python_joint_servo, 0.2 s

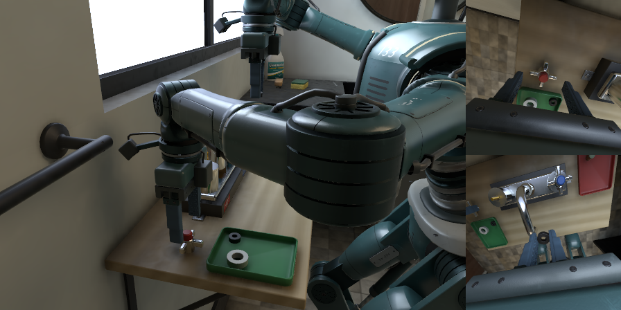R joints 111 10 -83 95 -67 98 -93, 366 31 233, -2 0 -100, 1 -100 0, 21. L joints 92 63 -94 109 -90 87 -134, 431 295 58, -1 0 -100, 1 -100 0, 72. Torso joints 344. Base. Camera 229 762 392, 23 -89 -38, -97 -25 1
right.servo_j([1.937, 0.173, -1.454, 1.651, -1.177, 1.717, -1.619])
right.gripper.move(0.021)
left.servo_j([1.601, 1.096, -1.649, 1.898, -1.571, 1.525, -2.334])
left.gripper.move(0.072)
torso.move(0.344)
base.move(0.000, 0.000, 0.000)

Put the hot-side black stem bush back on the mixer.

right.servo_j([1.933, 0.030, -1.467, 1.424, -1.216, 1.726, -1.705])
right.gripper.move(0.013)
